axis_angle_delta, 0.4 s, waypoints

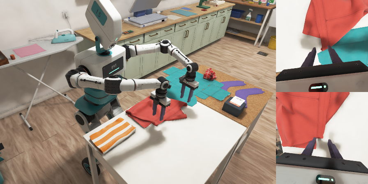R 498 17 235, -1 -1 -100, 97 -24 0, 53. L 566 305 236, 0 0 -100, -97 24 0, 53. Base. Camera 903 -832 1099, -45 67 -59, 82 58 3

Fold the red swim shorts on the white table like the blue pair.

right position: 0.2 0.5 -6.2; rotation: 0.06 -0.06 1.00 3.5
left position: 0.3 0.6 -6.1; rotation: 0.03 -0.10 0.99 3.4
base: 0.0 0.0 0.0
